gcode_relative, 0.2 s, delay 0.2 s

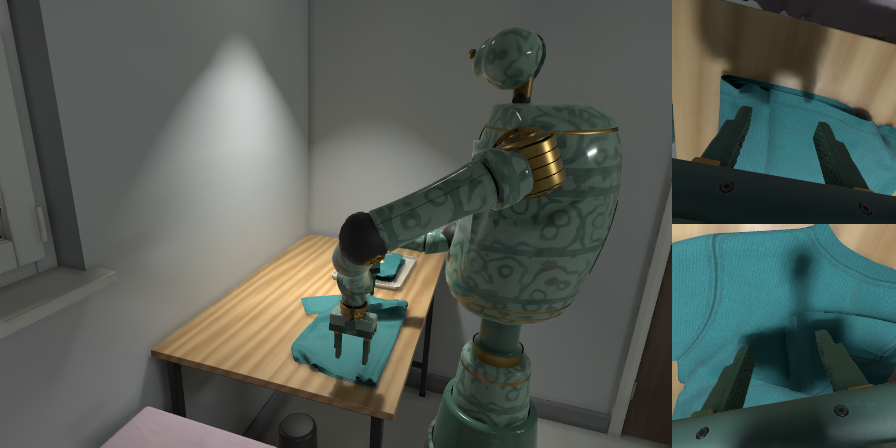R 411 -224 65, 0 -1 -100, -89 -45 1, 60. L 360 134 64, 1 0 -100, 100 -9 1, 60. Base. Camera 165 1044 704, 25 -92 -30, -96 -26 2

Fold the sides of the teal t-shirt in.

T1 G91 G1 X-1.1 Y-0.1 Z8.8
T2 G91 G1 X-0.3 Y0.1 Z9.2
